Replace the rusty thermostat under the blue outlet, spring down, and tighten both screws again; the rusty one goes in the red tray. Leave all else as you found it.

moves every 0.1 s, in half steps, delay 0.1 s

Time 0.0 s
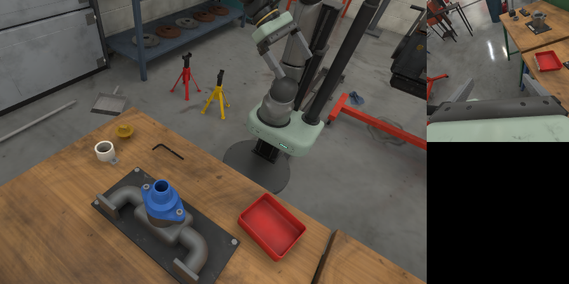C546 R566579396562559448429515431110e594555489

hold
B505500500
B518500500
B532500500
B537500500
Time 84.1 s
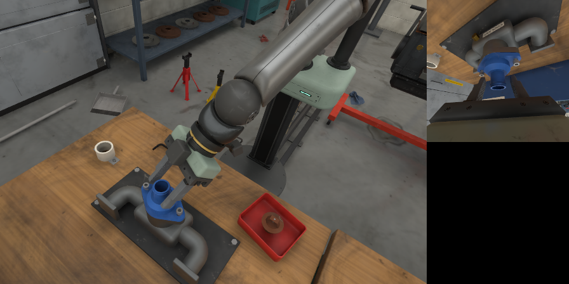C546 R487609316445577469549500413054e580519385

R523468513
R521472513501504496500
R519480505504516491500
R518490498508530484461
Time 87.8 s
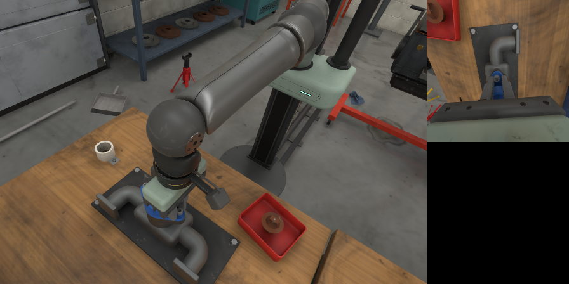C546 R497617310500600501441501419017e553550380

R517502505
R492500525
R470498527
R461500517
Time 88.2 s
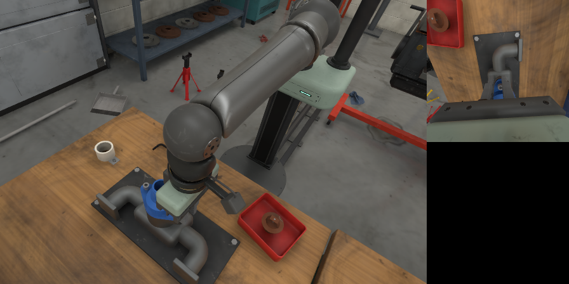C546 R502617309500600499442499419016e558546379

R466500504
R507500477
R531500469
R533500481
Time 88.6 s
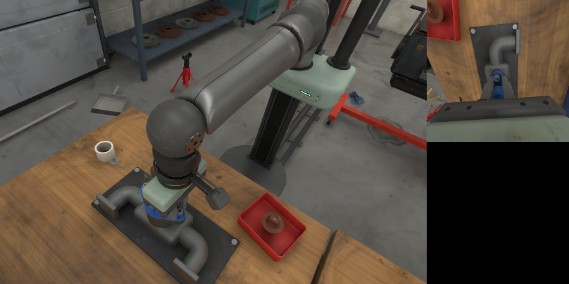C546 R497617310500600501441501419017e553550380

R520500504
R493500523
R470500527
R461500517
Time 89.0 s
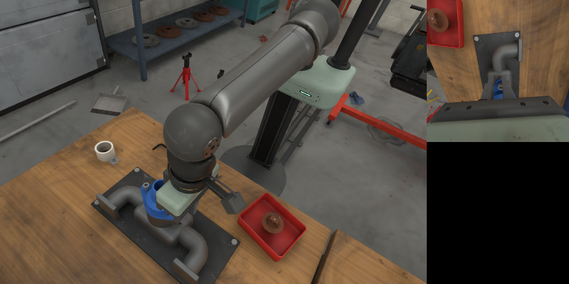C546 R502617309500600499442499419016e558545379

R468500505
R510500476
R531502469
R533500483
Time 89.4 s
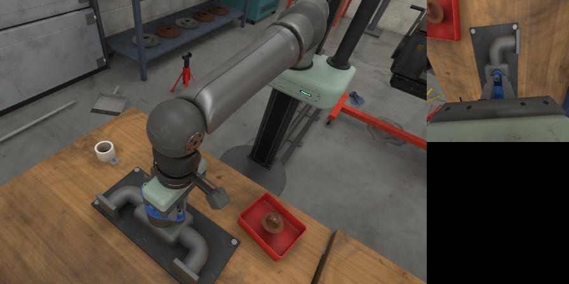C546 R497617310500600501441501419017e553549380

R520500504
R490498524
R467500528
R459500516
